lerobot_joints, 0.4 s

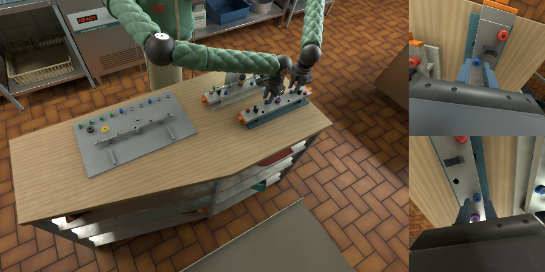R joints 94 -8 -101 73 97 -80 -19, 734 352 90, 0 0 -100, -99 -15 0, 27. L joints 106 72 -115 106 91 -79 -48, 708 516 90, 0 0 -100, 99 15 0, 27. Torso joints 630. Base. Camera 1357 -246 938, -50 22 -84, 33 94 5
{"right_j1.pos": 94.2, "right_j2.pos": -7.8, "right_j3.pos": -101.3, "right_j4.pos": 73.1, "right_j5.pos": 97.1, "right_j6.pos": -79.6, "right_j7.pos": -18.9, "right_grip.pos": 25, "left_j1.pos": 106.4, "left_j2.pos": 71.9, "left_j3.pos": -115.4, "left_j4.pos": 106.5, "left_j5.pos": 91.4, "left_j6.pos": -78.8, "left_j7.pos": -47.9, "left_grip.pos": 25, "t1.pos": 629.8, "forward.pos": 0.0, "left.pos": 0.0, "turn_left.pos": 0.0}

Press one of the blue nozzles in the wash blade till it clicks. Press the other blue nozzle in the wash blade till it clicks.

{"right_j1.pos": 94.4, "right_j2.pos": -7.8, "right_j3.pos": -101.7, "right_j4.pos": 73.1, "right_j5.pos": 97.4, "right_j6.pos": -79.3, "right_j7.pos": -18.9, "right_grip.pos": 0, "left_j1.pos": 106.4, "left_j2.pos": 72.0, "left_j3.pos": -115.4, "left_j4.pos": 106.4, "left_j5.pos": 91.4, "left_j6.pos": -78.8, "left_j7.pos": -48.0, "left_grip.pos": 0, "t1.pos": 628.0, "forward.pos": 0.0, "left.pos": 0.0, "turn_left.pos": 0.0}
